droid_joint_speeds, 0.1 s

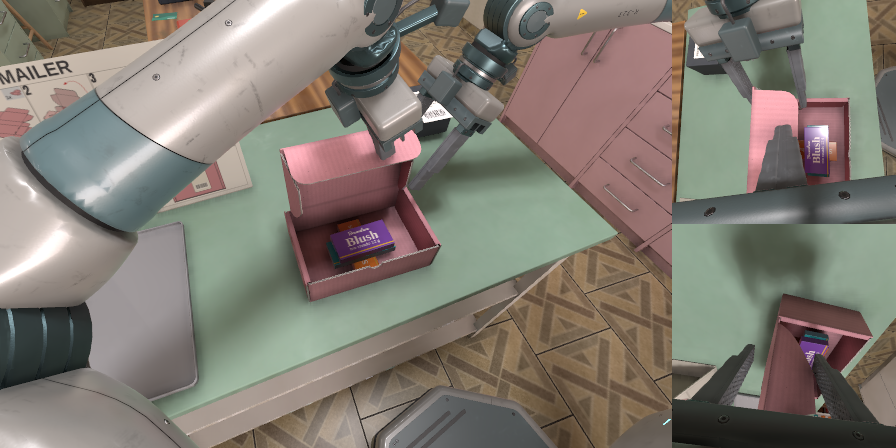R joints 112 42 -105 110 -66 56 -18, 585 -88 139, 9 49 -87, -98 18 0, 80. L joints 102 26 -75 105 101 -82 -15, 570 -19 224, 14 -40 -91, -98 10 -19, 0. Torso joints 535. Base. Camera 305 245 552, 48 -32 -82, -56 -83 0

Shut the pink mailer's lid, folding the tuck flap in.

[0.06, 0.17, -0.05, 0.03, 0.08, 0.05, -0.16, 0.38, 0.00, 0.00, 0.00, 0.00, 0.00, 0.00, 0.00, 1.00, -0.001, 0.000, 0.000, 0.00]
